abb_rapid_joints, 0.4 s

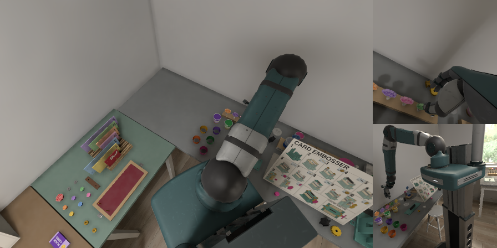R joints 63 64 97 -16 14, 351 -514 1001, 13 6 -99, 28 -96 -3, 37, tips 15 21 124, 24 73 125, 6 74 125. Torso joints 928. Base. Head -28 58. Camera 1 141 1865, 47 -25 -85, -47 -88 0
MoveAbsJ [62.7,63.6,96.6,-16.5,13.8], vmax, fine, tool0;
g_MoveTo 37.4;
Set_thumb [15.3,20.9,123.9];
Set_index [23.7,73.1,125.4];
Set_middle [6.5,73.6,124.8];
Set_torso [927.6];
Set_base [0.0,0.0,0.0];
Set_head [-28.0,58.1];

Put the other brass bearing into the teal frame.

MoveAbsJ [64.2,69.9,84.2,-13.1,37.4], vmax, fine, tool0;
g_MoveTo 37.5;
Set_thumb [15.4,20.6,123.9];
Set_index [23.5,72.8,125.4];
Set_middle [6.5,73.8,124.8];
